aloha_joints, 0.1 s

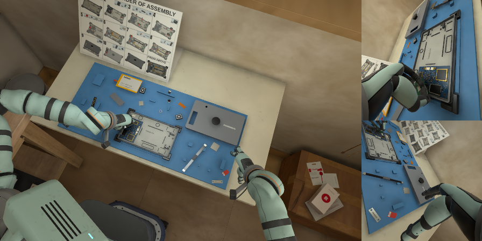R joints 75 108 -62 119 121 -55 15, 467 -345 124, 0 0 -100, 87 50 -1, 81, tips 13 -10 103, 18 89 104, 3 90 105. L joints 99 62 -88 122 80 -67 71, 481 95 27, 0 14 -99, -79 61 9, 0, tips 15 -31 90, 15 -48 91, 5 -37 54. Torso joints 194. Base. Camera 223 -205 996, 35 10 -93, 36 -93 3
[1.723, 1.082, -1.539, 2.129, 1.404, -1.169, 1.241, 0.00, 0.015, -0.031, 0.090, 0.015, -0.048, 0.091, 0.005, -0.037, 0.054, 1.308, 1.892, -1.076, 2.071, 2.104, -0.956, 0.261, 1.00, 0.013, -0.010, 0.103, 0.018, 0.089, 0.104, 0.003, 0.090, 0.105, 0.194, 0.000, 0.000, 0.000]

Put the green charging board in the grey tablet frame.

[1.723, 1.082, -1.539, 2.128, 1.404, -1.169, 1.240, 0.00, 0.016, -0.039, 0.086, 0.017, -0.039, 0.086, 0.005, -0.037, 0.053, 1.308, 1.892, -1.076, 2.070, 2.104, -0.957, 0.261, 1.00, 0.013, -0.010, 0.103, 0.018, 0.089, 0.104, 0.003, 0.090, 0.105, 0.194, 0.000, 0.000, 0.000]
